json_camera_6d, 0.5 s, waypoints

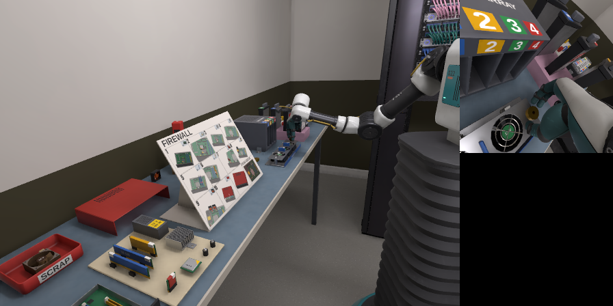R 326 -84 1419, 7 94 34, -3 -34 94, 34, tips 15 22 124, 23 71 126, 7 71 125, -10 40 64, -22 40 57. Base. Camera 479, -6 -94 -34
{"arm": {"position": [0.326, -0.084, 1.419], "rotation": [-0.997, 0.073, -0.007, -0.032, -0.339, 0.940], "gripper": 0.034, "thumb": [0.015, 0.022, 0.124], "index": [0.023, 0.071, 0.126], "middle": [0.007, 0.071, 0.125], "ring": [-0.010, 0.040, 0.064], "little": [-0.022, 0.040, 0.057]}, "base": [0.000, 0.000, 0.000]}

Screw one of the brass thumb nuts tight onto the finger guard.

{"arm": {"position": [0.326, -0.085, 1.419], "rotation": [-0.454, 0.331, -0.827, -0.889, -0.101, 0.447], "gripper": 0.025, "thumb": [0.015, 0.026, 0.125], "index": [0.024, 0.066, 0.126], "middle": [0.007, 0.067, 0.126], "ring": [-0.010, 0.040, 0.066], "little": [-0.021, 0.039, 0.059]}, "base": [0.000, 0.000, 0.000]}
